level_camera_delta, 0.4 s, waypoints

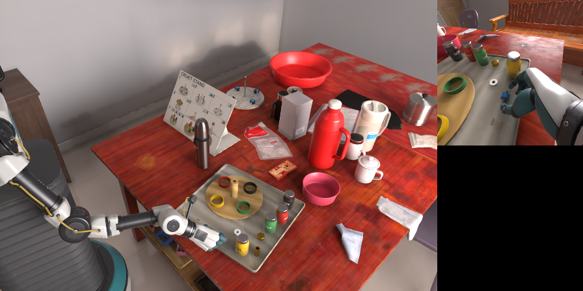R 0 1091 776, 39 77 51, 79 1 -61, 26, tips 15 18 124, 15 75 125, 7 44 74, -10 40 66, -21 39 59. Base. Camera 1124, 0 64 77, 100 0 0

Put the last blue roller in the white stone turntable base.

R505510507500500500499t500500500i500500500m500500500r500500500l500500500 B500500500
